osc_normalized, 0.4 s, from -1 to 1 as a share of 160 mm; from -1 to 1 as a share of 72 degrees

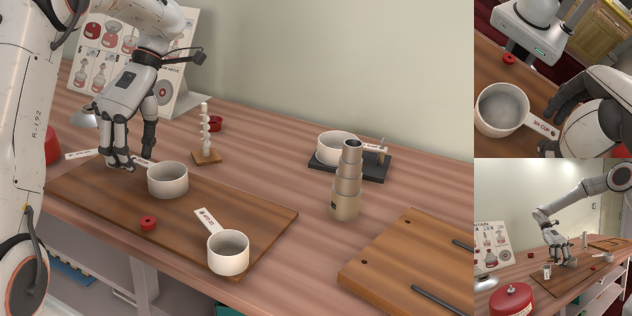R 502 194 62, 0 0 -100, -100 4 0, 36, tips 21 38 177, 33 95 178, 9 94 178, -14 57 94, -31 55 84. Base. Camera -107 -448 553, 73 46 -50, 53 -85 0

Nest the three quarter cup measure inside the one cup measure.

[-0.003, 0.002, -0.017, 0.000, 0.000, 0.000, 0.48, 0.000, 0.000, 0.000, 0.000, 0.000, 0.000, 0.000, 0.000, 0.000, 0.000, 0.000, 0.000, 0.000, 0.000, 0.000, 0.000, 0.000, 0.000]
